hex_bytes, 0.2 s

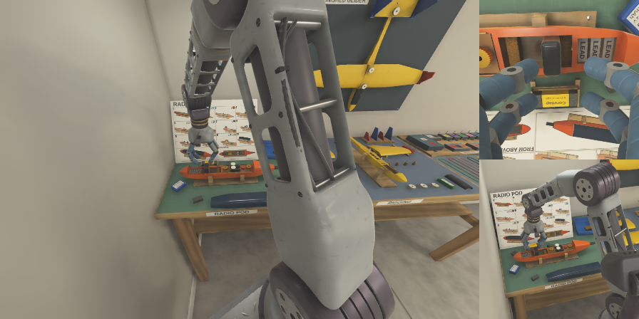R -147 401 531, -3 100 0, -100 -3 -7, 39, tips 18 -25 146, 18 30 147, -18 29 146, -18 -29 146. Base. Head -30 38. Camera 1368, 0 61 79, 100 0 0

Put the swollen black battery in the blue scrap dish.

7FD7D180C82C7F3800BFF80083C7F58007C17F08007B57F580083A7F5800800800800800
